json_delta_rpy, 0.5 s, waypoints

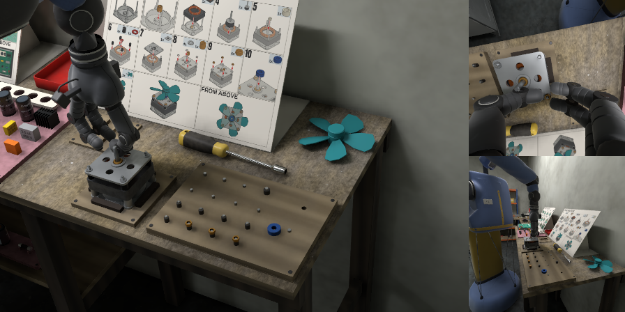R 595 51 62, 0 0 -100, -69 72 0, 10, tips 0 -17 159, 15 14 160, -15 16 160. Camera 787 -917 766, 2 79 -62, 99 -9 -7

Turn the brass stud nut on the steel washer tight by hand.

{"arm": {"position": {"x": 5.6, "y": -1.8, "z": 0.1}, "rotation": {"roll": 0.1, "pitch": 0.2, "yaw": 45.6}, "thumb": {"thumb_x": 0.0, "thumb_y": -0.6, "thumb_z": 0.0}, "index": {"index_x": 0.0, "index_y": 1.3, "index_z": 0.7}, "middle": {"middle_x": 0.0, "middle_y": -0.6, "middle_z": -0.3}}}
